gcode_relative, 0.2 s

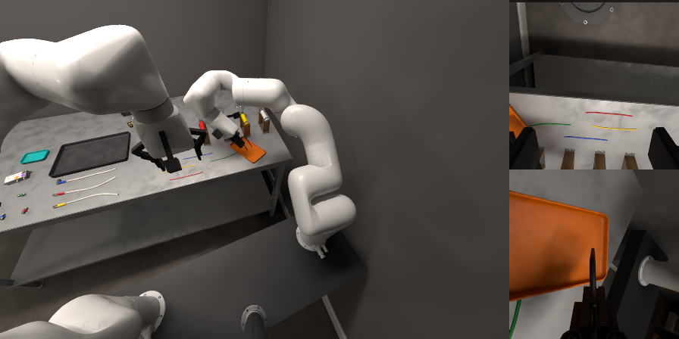R 516 -182 91, -45 -53 -72, -65 -37 67, 3. L 317 42 291, 0 0 -100, 0 100 0, 89. Camera -34 -29 647, 55 -23 -81, -39 -92 0

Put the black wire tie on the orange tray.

T1 G91 G1 X0.3 Y-0.4 Z-12.9 A0.0 B0.0 C0.0 S0.0
